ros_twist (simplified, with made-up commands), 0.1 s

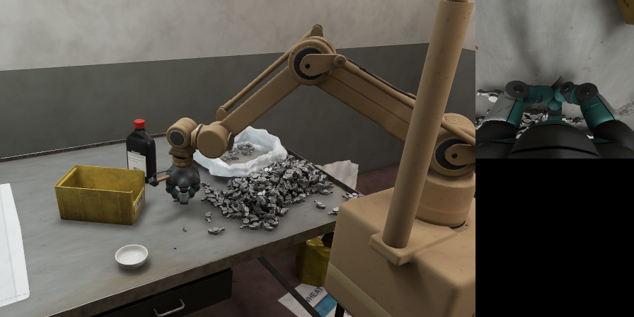R 547 429 30, 6 -3 -100, 94 -34 6, 4, tips 0 -14 108, 9 5 110, -11 7 110. Camera -459 860 680, 77 -47 -42, -50 -86 5

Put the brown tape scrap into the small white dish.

twist: {linear: {x: -0.025, y: 0.026, z: 0.060}, angular: {x: 0.00, y: 0.00, z: 0.00}}
gripper: {position: 0.000}
thumb: {thumb_x: 0.000, thumb_y: 0.000, thumb_z: 0.000}
index: {index_x: 0.000, index_y: 0.000, index_z: 0.000}
middle: {middle_x: 0.000, middle_y: 0.000, middle_z: 0.000}
